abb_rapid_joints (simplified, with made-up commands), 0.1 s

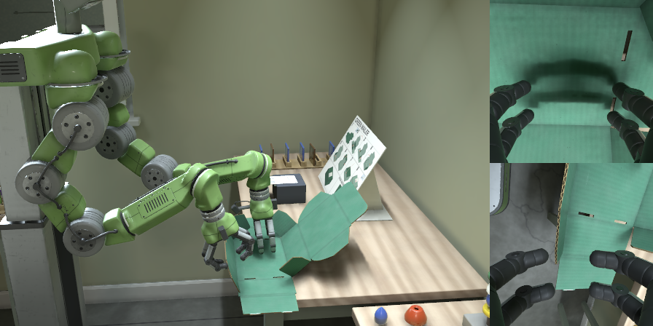R joints -3 -39 56 101 47 -125 35, 420 -163 876, 30 7 -95, 92 22 31, 40, tips 18 -30 137, 18 25 129, -18 26 129, -18 -25 129. L joints -17 0 42 63 41 -124 -30, 529 68 809, 10 0 -100, 0 100 0, 88, tips 19 52 146, 18 -52 147, -18 -52 147, -18 51 147. Torso joints 699. Base. Camera 373 -1387 1599, 6 94 -34, 100 -7 -2
T_ROB_R: MoveAbsJ [-3.5,-39.0,55.7,101.4,47.0,-124.8,34.6], v10, fine, tool0;
T_ROB_R: g_MoveTo 39.6;
T_ROB_R: Set_thumb [18.5,-30.4,136.7];
T_ROB_R: Set_index [18.4,25.3,128.8];
T_ROB_R: Set_middle [-18.4,25.6,128.6];
T_ROB_R: Set_ring [-18.4,-25.5,128.5];
T_ROB_L: MoveAbsJ [-17.0,-0.4,42.2,63.3,41.4,-123.8,-30.1], v10, fine, tool0;
T_ROB_L: g_MoveTo 88.3;
T_ROB_L: Set_thumb [19.0,52.1,146.4];
T_ROB_L: Set_index [18.4,-52.2,146.7];
T_ROB_L: Set_middle [-18.4,-52.1,147.2];
T_ROB_L: Set_ring [-18.4,51.4,147.0];
Set_torso [698.5];
Set_base [0.0,0.0,0.0];

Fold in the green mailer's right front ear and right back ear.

T_ROB_R: MoveAbsJ [-5.4,-39.5,53.5,102.0,44.6,-121.6,34.3], v100, fine, tool0;
T_ROB_R: g_MoveTo 46.8;
T_ROB_R: Set_thumb [18.5,-32.4,131.7];
T_ROB_R: Set_index [18.4,30.5,131.0];
T_ROB_R: Set_middle [-18.4,31.1,130.1];
T_ROB_R: Set_ring [-18.4,-31.0,130.1];
T_ROB_L: MoveAbsJ [-17.0,0.2,39.8,62.9,39.3,-120.2,-32.1], v100, fine, tool0;
T_ROB_L: g_MoveTo 87.8;
T_ROB_L: Set_thumb [18.9,51.6,147.3];
T_ROB_L: Set_index [18.4,-51.9,146.6];
T_ROB_L: Set_middle [-18.4,-52.4,147.2];
T_ROB_L: Set_ring [-18.4,51.7,147.0];
